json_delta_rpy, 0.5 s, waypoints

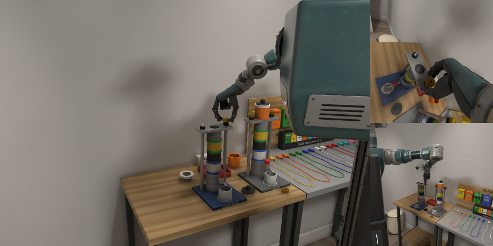R 258 -468 300, -2 0 -100, 97 -23 -2, 33, tips 15 23 125, 24 71 125, 6 71 125, -10 40 66, -21 39 59. Base. Camera 169 578 595, 22 -93 -29, -97 -23 -1

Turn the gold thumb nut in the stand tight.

{"arm": {"position": {"x": -0.8, "y": -1.3, "z": 1.1}, "rotation": {"roll": 0.2, "pitch": -0.1, "yaw": -0.3}, "grip": 0.25, "thumb": {"thumb_x": 0.0, "thumb_y": 6.0, "thumb_z": 0.0}, "index": {"index_x": 0.0, "index_y": -4.0, "index_z": 0.0}, "middle": {"middle_x": 0.0, "middle_y": -4.0, "middle_z": 0.0}, "ring": {"ring_x": -0.1, "ring_y": -0.3, "ring_z": -0.7}, "little": {"little_x": 0.2, "little_y": 0.0, "little_z": 0.1}}, "base": {"forward": -0.1, "left": 0.0, "turn_left": 0.0}}
